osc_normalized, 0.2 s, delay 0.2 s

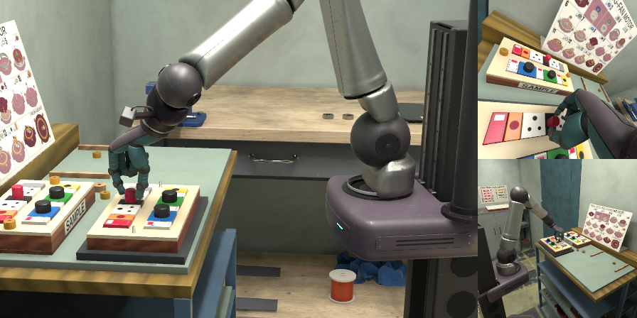R 546 47 85, -1 0 -100, 74 -68 0, 15, tips 15 26 124, 15 68 125, 7 44 72, -10 41 65, -22 39 59. Base. Camera 509 1387 547, -12 -95 -29, -99 12 0

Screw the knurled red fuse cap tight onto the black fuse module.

[0.000, 0.002, -0.003, 0.000, 0.005, 0.407, 0.69, 0.000, 0.000, 0.000, 0.000, 0.000, 0.000, 0.000, 0.000, 0.000, 0.000, 0.000, 0.000, 0.000, 0.000, 0.000, 0.000, 0.000, 0.000]
